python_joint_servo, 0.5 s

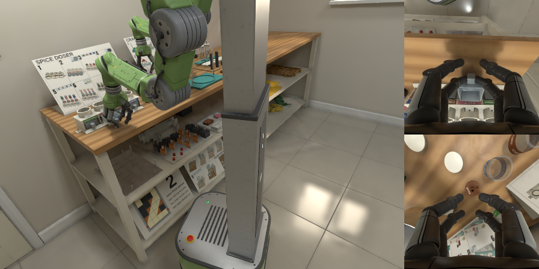R joints 24 27 29 44 136 126 87, 576 -414 950, -1 0 -100, 91 42 -1, 27, tips 18 -22 147, 18 21 147, -18 15 146, -18 -22 147. L joints -19 -32 45 91 34 -108 -56, 414 82 891, 24 -8 -97, 34 94 0, 27, tips 19 21 146, 18 -21 147, -18 -14 145, -18 13 145. Torso joints 813. Base. Camera -269 740 1333, 36 -77 -53, -93 -36 -9
right.servo_j([0.411, 0.463, 0.513, 0.773, 2.368, 2.192, 1.520])
right.gripper.move(0.027)
right.move_thumb(0.018, -0.022, 0.147)
right.move_index(0.018, 0.021, 0.147)
right.move_middle(-0.018, 0.015, 0.146)
right.move_ring(-0.018, -0.022, 0.147)
left.servo_j([-0.334, -0.561, 0.778, 1.584, 0.597, -1.876, -0.985])
left.gripper.move(0.027)
left.move_thumb(0.019, 0.021, 0.146)
left.move_index(0.018, -0.021, 0.147)
left.move_middle(-0.018, -0.014, 0.145)
left.move_ring(-0.018, 0.013, 0.145)
torso.move(0.813)
base.move(0.000, 0.000, 0.000)

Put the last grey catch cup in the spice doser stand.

right.servo_j([0.419, 0.535, 0.370, 0.740, 2.477, 2.006, 1.631])
left.servo_j([-0.337, -0.543, 0.759, 1.564, 0.583, -1.846, -0.997])
left.move_index(0.018, -0.022, 0.146)
left.move_middle(-0.018, 0.002, 0.138)
left.move_ring(-0.018, -0.003, 0.138)
